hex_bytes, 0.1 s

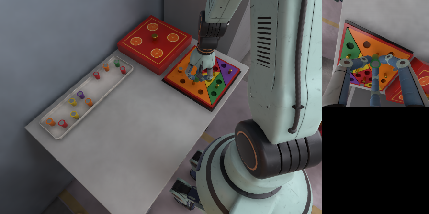R 142 636 483, -1 100 0, -73 -1 69, 19, tips 0 -18 145, 15 9 145, -15 9 145. Base. Camera 1514, -1 88 47, 100 1 0

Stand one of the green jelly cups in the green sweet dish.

706756815800800800F73800800800800800800800800800800800800
